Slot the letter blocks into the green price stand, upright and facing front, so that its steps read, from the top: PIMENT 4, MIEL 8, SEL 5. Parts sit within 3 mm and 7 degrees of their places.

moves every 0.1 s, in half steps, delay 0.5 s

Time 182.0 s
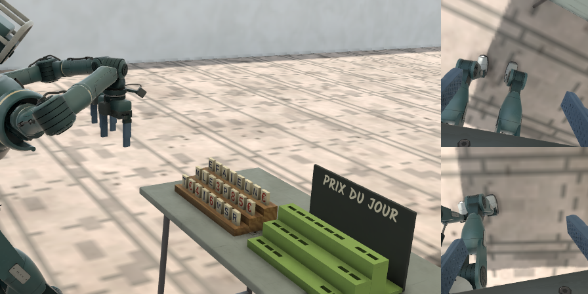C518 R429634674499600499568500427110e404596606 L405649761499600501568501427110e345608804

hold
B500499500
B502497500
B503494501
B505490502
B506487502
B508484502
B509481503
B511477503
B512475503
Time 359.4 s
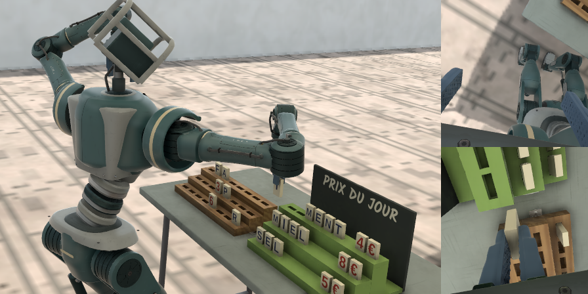C518 R558662674499600499415499448011e547618599 L421605762500600501576500435110e355585770

hold
hold
hold
R500502500
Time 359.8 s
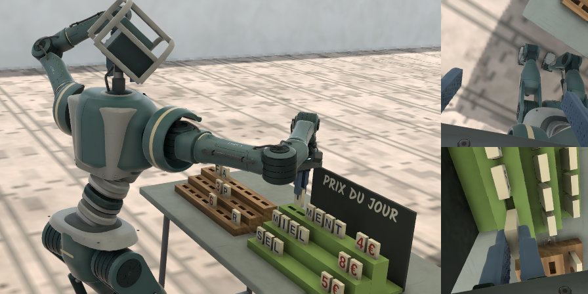C518 R570666663499600499414498448011e544619593 L421605762500600501576501435110e355585770

R500504500
R500508500
R500508500
R500510500
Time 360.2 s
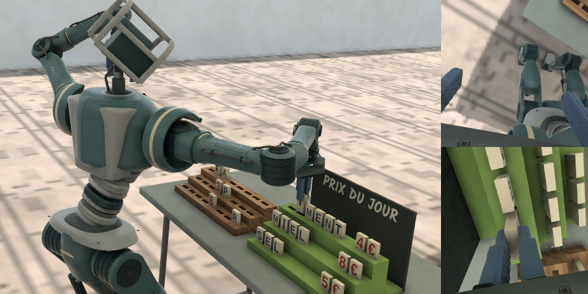C518 R570668663499600499415499448011e544619593 L421605762500600501576501435110e355585770

R500510500
R500510500
R500510500
R500510500
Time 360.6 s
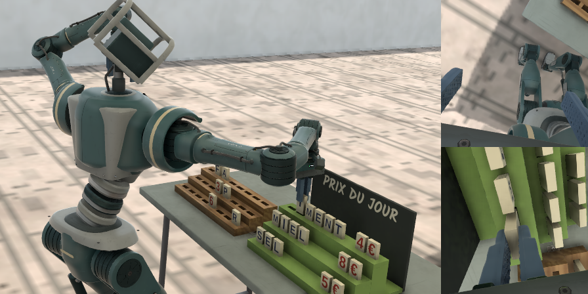C518 R570670663499600499415499448011e544619593 L421605762500600501576501435110e355585770

R501510498
R500508500
R500504500
hold
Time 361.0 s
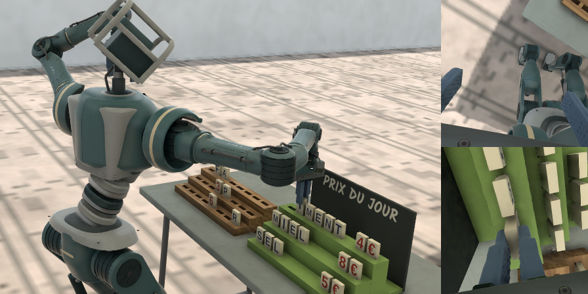C518 R570672663499600499415499448011e544619593 L421605762500600501576501435110e355585770

hold
R500500500500502500514
hold
hold
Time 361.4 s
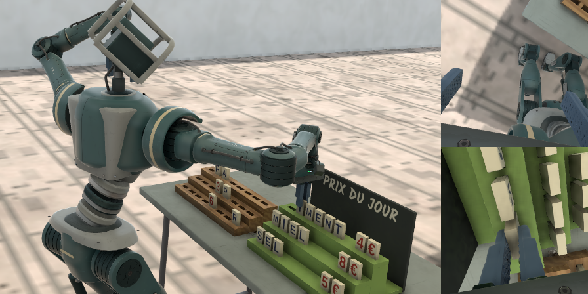C518 R571674663499600499414499448011e544620593 L421605762500600501576501435110e355585770

hold
hold
hold
R500496500
R500492500
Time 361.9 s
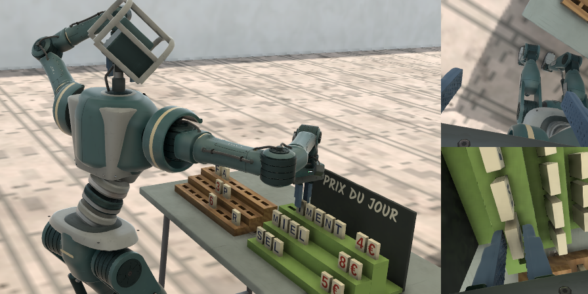C518 R571674663499600499414499449025e544620593 L421605762500600501576501435110e355585770

R499480502
R498462501
R490450512
R477446528
R460458550
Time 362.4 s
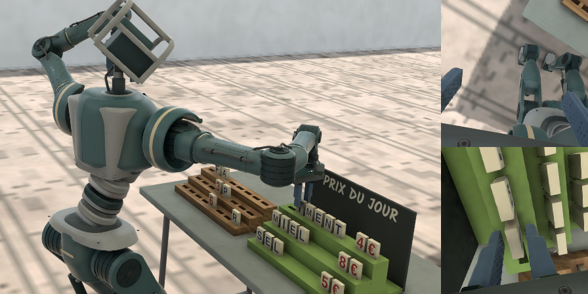C518 R571673663499600499414499449025e544620593 L421605762500600501576501435110e355585770

R443478571e527486550
R431498582e530484559
R428508585e532486568
R428512587
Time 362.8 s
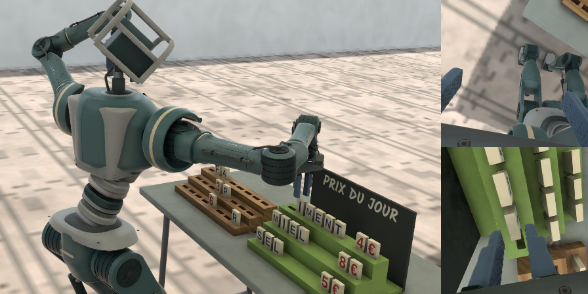C518 R568663665499600499414499449025e545619595 L421605762500600501576501435110e355585770

R425512588
R426512586
R428512585
R428512587e513494602
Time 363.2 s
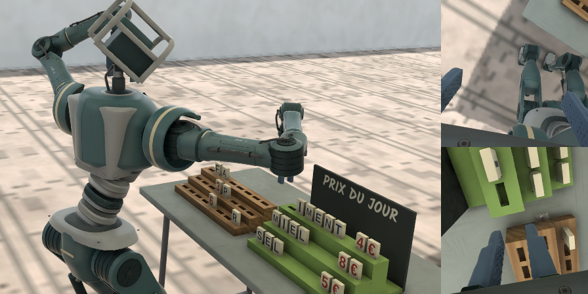C518 R555661681500600499414499449025e551616607 L420605762500600501576501435110e355585770

R428514587502500501500e506494604
R428520585e497496606
R429532581
R438546573
